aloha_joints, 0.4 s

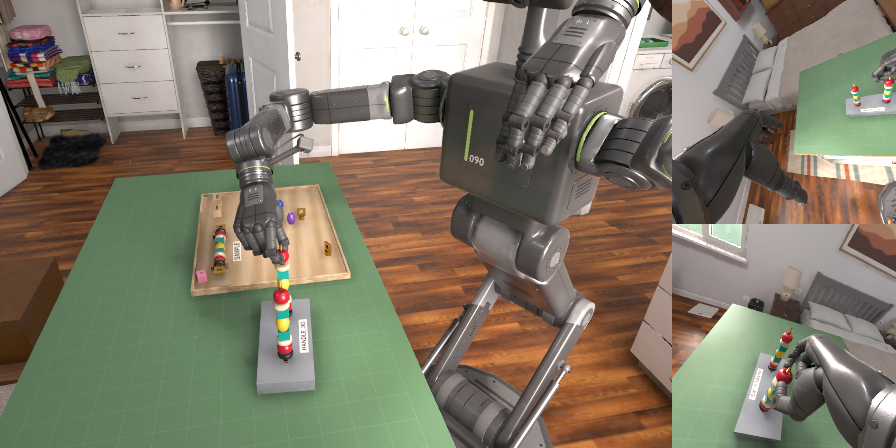R joints 80 49 -75 95 103 -50 -3, 513 -113 160, -10 33 -94, 69 70 18, 11, tips 18 28 107, 18 64 109, 6 45 64, -10 42 58, -22 41 52. L joints 132 54 -76 112 98 -105 60, 363 218 439, 0 0 -100, -100 0 0, 96, tips 15 12 123, 21 -106 124, 4 -106 125, -13 -107 122, -28 -104 102. Torso joints 314. Base. Camera 887 484 643, -55 -66 -51, -77 64 0
[2.300, 0.934, -1.328, 1.957, 1.717, -1.827, 1.046, 1.00, 0.015, 0.012, 0.123, 0.021, -0.106, 0.124, 0.004, -0.106, 0.125, -0.013, -0.107, 0.122, -0.028, -0.104, 0.102, 1.388, 0.858, -1.316, 1.658, 1.792, -0.865, -0.057, 0.12, 0.018, 0.028, 0.107, 0.018, 0.064, 0.109, 0.006, 0.045, 0.064, -0.010, 0.042, 0.058, -0.022, 0.041, 0.052, 0.314, 0.000, 0.000, 0.000]

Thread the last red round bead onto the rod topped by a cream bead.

[2.300, 0.934, -1.328, 1.957, 1.717, -1.827, 1.046, 1.00, 0.015, 0.012, 0.123, 0.021, -0.106, 0.124, 0.004, -0.106, 0.125, -0.013, -0.107, 0.122, -0.028, -0.104, 0.102, 1.380, 0.858, -1.316, 1.653, 1.792, -0.861, -0.066, 0.21, 0.017, 0.020, 0.108, 0.017, 0.072, 0.109, 0.006, 0.044, 0.068, -0.010, 0.041, 0.060, -0.022, 0.040, 0.054, 0.314, 0.000, 0.000, 0.000]
